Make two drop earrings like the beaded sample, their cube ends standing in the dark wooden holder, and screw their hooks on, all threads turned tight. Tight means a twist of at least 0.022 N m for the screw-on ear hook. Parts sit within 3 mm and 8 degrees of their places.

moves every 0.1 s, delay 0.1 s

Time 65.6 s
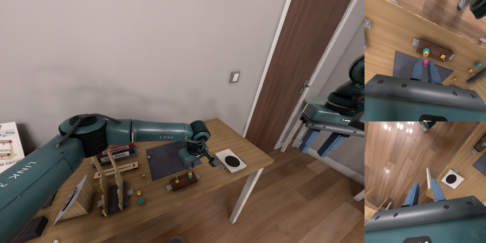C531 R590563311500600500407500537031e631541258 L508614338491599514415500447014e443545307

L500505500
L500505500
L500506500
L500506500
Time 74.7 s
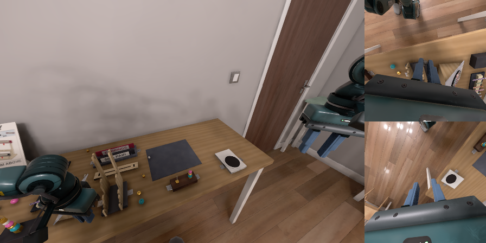C531 R590563311500600500407500537031e632542259 L431612291499600500400499505012e369543251

L549497520e534492559
L549497521
L548497523
L548497525
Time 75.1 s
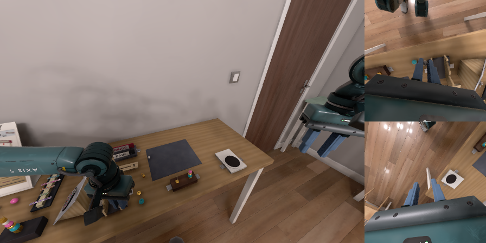C531 R590563311500600500407500537031e631541259 L453611300499600500400499505012e383539278

L547497526
L545497526
L545497527e542498526
L545497529e545497523
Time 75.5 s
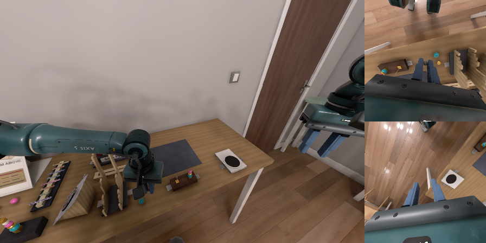C531 R590563311500600500407500537031e631541259 L473610311499600500400499505012e401539295

L543496531
L543497532
L541498531
L537497530
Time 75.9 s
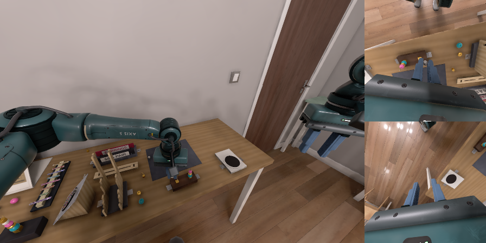C531 R589563311500600500407500537031e631541259 L493608324500600500400500505012e422539304

L531499526
L524503521
L516506515
L507508508
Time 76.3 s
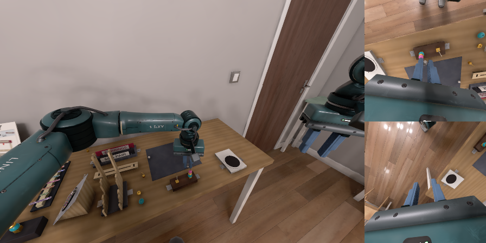C531 R589563311500600500407500537031e631541259 L507608336500600500400500505012e438541307

L502507503
hold
hold
hold
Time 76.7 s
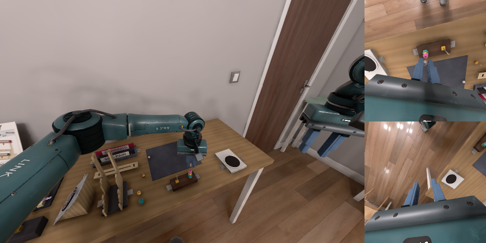C531 R590563311500600500407500537031e631541259 L509611338500600500400500505012e441543307

L499501500
L499503500
L500505500499500500500
L500505500
L500505500
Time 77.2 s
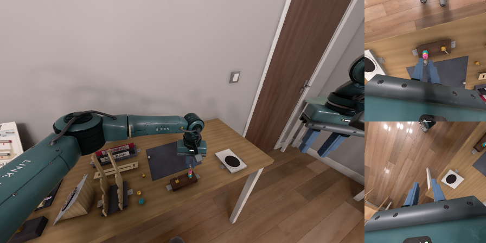C531 R590563311500600500407500537031e631541259 L509612338500600499400500505012e441543307

L500505500
L500505500
L500506500
L500506500
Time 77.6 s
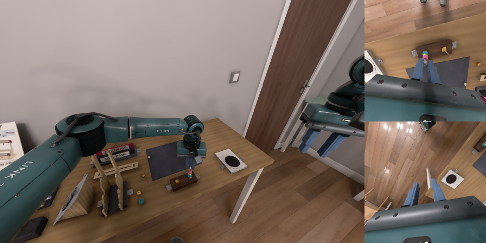C531 R590563311500600500407500537031e631541259 L509614338500600500400500505012e441545307

L500505500
L500505500
L500505500
L500505500
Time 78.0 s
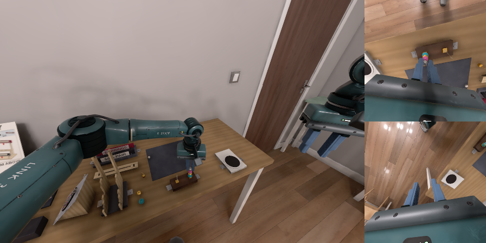C531 R590563311500600500407500537031e631541259 L509617338500600499400500505012e442546307

L500505500
L500504500
hold
hold
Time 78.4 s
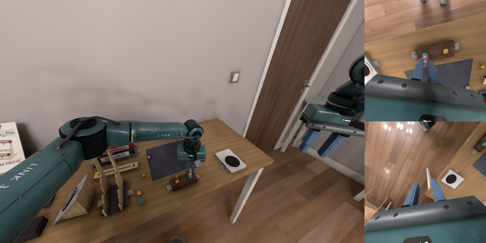C531 R590563311500600500407500537031e631541259 L509619338500600500400500505012e442547307

hold
L500500500500500500514
hold
hold
hold
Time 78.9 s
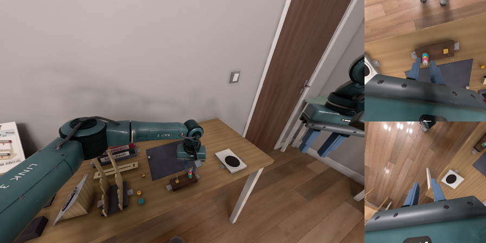C531 R590563311500600500407500537031e631541259 L509619338500600500400500505026e442547307

L500497500
L500492500
L498485499
L496477498
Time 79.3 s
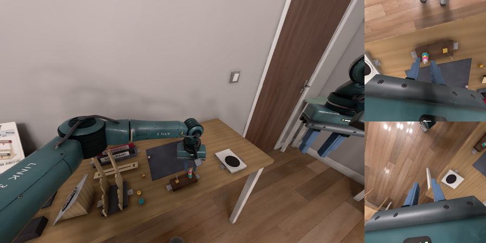C531 R590563311500600500407500537031e631541259 L509616337500600499400500505026e442546307

L493475496500498500507
L489481495500495500500
L486488493500490500500
L484494492500485500500
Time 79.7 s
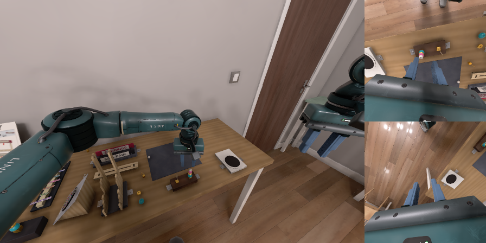C531 R590563311500600500407500537031e631541259 L505607336500600500400500500033e437541307

L481499490500483500500
L478502488500483500500
L476504488500483500500
L476505488500482500500e476496494
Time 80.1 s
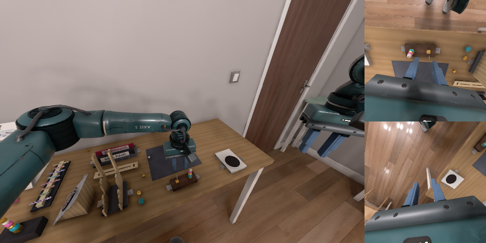C531 R589563311500600500407500537031e631541259 L496607331500600500403500475033e428539305

L476506487499482500500
L476506487499483500500
L475506487500483500500
L475506487500482500500
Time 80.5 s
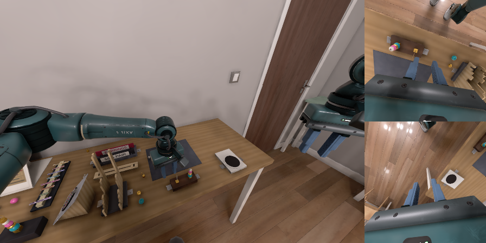C531 R590563311500600500407500537031e631541259 L486609325500600500414500450033e417538302

L476506487500482500500
L476506487499483500500
L476506488499483500500
L476506488500483500500
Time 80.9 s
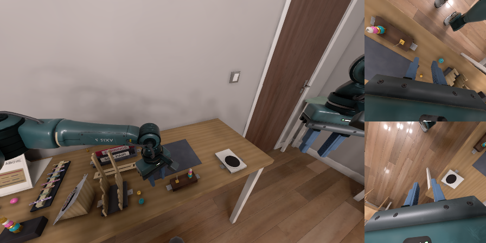C531 R590563311500600500407500537031e631541259 L475612320500600500430500428033e406539297

L477507488500482500500
L479509489500483500500
L481512490500484500500e485502489
L484515492500487500500
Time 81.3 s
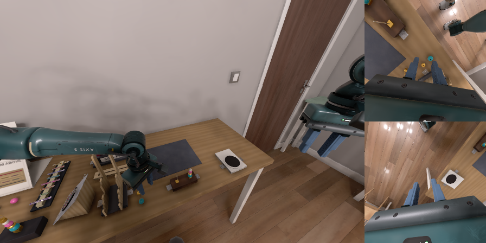C531 R590563311500600500407500537031e631541259 L465615314500600500451500413033e397540291

L488518494500492500500
L492522495
L495520497500499500500
L497514500
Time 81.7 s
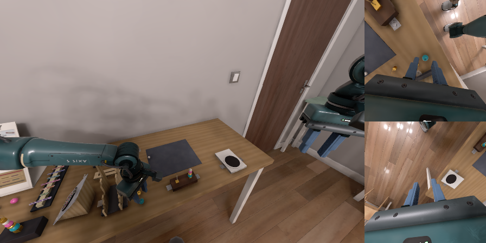C531 R590563311500600500407500537031e631541259 L460624312500600500461500408033e393544288

L499508500
hold
hold
hold
L500505500
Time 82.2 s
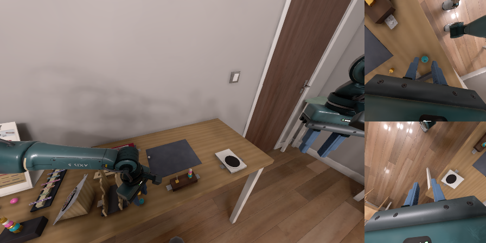C531 R590563311500600500407500537031e631541259 L460627312501600500461500408033e393546288

L499510501
L498515501
L498517501
L498514501
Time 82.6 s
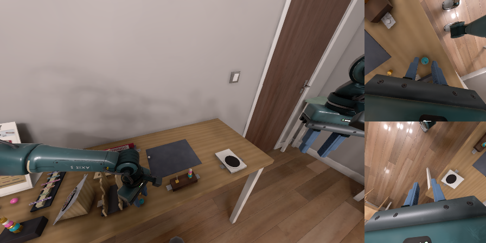C531 R590563311500600500407500537031e631541259 L459631312500600500461500408033e393548289

L499510501500500501500
hold
hold
hold
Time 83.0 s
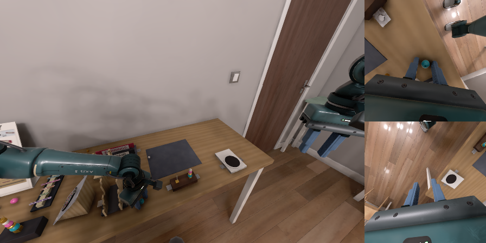C531 R590563311500600500407500537031e631541259 L459635312500600500461500408033e394550289

L499500499
L499500499500500500482
hold
hold
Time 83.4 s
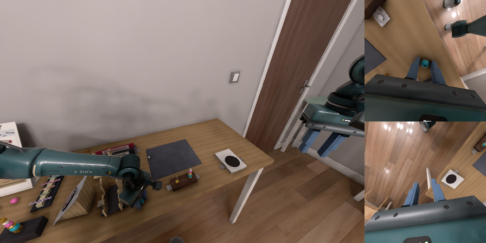C531 R590563311500600500407500537031e631541259 L459635312500600500461500408024e394550289

hold
L500499500
L500495500
L500489500
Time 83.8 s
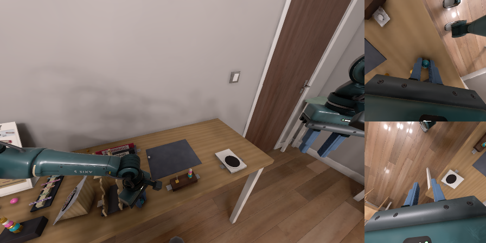C531 R590563311500600500407500537031e631541259 L459635312500600500461500408018e394550289

L500478500
L502468502e497482499
Re500499499 L509462505e503479503
L517461508e511480508
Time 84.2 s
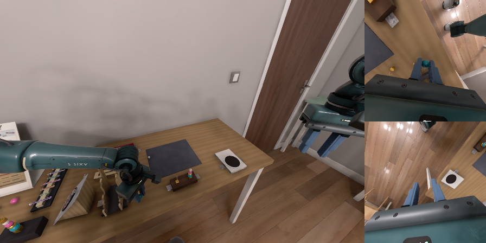C531 R590563311500600500407500537031e632541259 L460624313500600500461500408018e392545288

L526469513e521485515
L535477519
L541484522
L543490523
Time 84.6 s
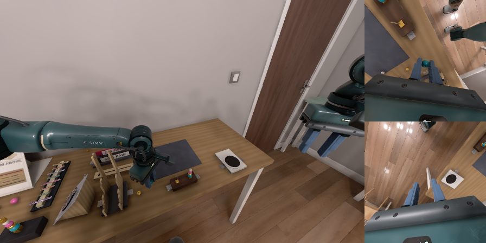C531 R590563311500600500407500537031e632541259 L472611319499600500461500408018e401538294

L541492522500500499500
L537494519
L530498516
L522502512
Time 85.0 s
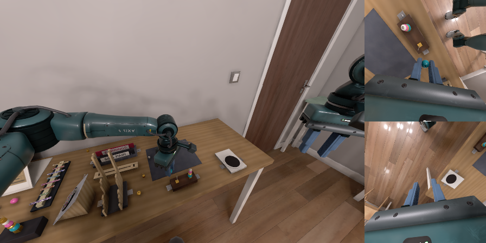C531 R590563311500600500407500537031e631541259 L489608328500600499461499408018e418538303

L513505507
L505507503
hold
hold
